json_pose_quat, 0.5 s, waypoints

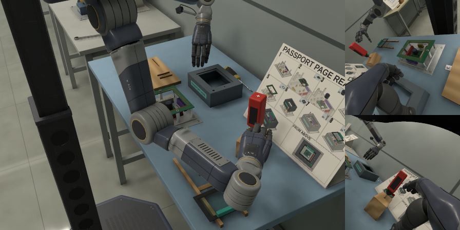R 341 -469 152, 47 47 -74, 53 52 67, 96, tips 15 -12 123, 21 106 124, 4 106 125, -13 107 122, -28 104 102. L 493 114 134, -7 2 -100, 56 83 -3, 78, tips 15 -1 124, 21 -94 125, 4 -94 125, -12 -94 122, -27 -91 108. Base. Camera -153 -1082 845, 32 74 -59, 90 -44 -6
{"right": {"position": [0.341, -0.469, 0.152], "rotation": [0.137, 0.360, 0.862, 0.330], "gripper": 0.096, "thumb": [0.015, -0.012, 0.123], "index": [0.021, 0.106, 0.124], "middle": [0.004, 0.106, 0.125], "ring": [-0.013, 0.107, 0.122], "little": [-0.028, 0.104, 0.102]}, "left": {"position": [0.493, 0.114, 0.134], "rotation": [0.037, -0.291, -0.956, 0.003], "gripper": 0.078, "thumb": [0.015, -0.001, 0.124], "index": [0.021, -0.094, 0.125], "middle": [0.004, -0.094, 0.125], "ring": [-0.012, -0.094, 0.122], "little": [-0.027, -0.091, 0.108]}, "base": [0.000, 0.000, 0.000]}

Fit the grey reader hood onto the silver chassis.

{"left": {"position": [0.526, 0.047, 0.133], "rotation": [0.042, -0.030, -0.999, 0.007], "middle": [0.004, -0.093, 0.125], "ring": [-0.012, -0.095, 0.122], "little": [-0.028, -0.095, 0.106]}}
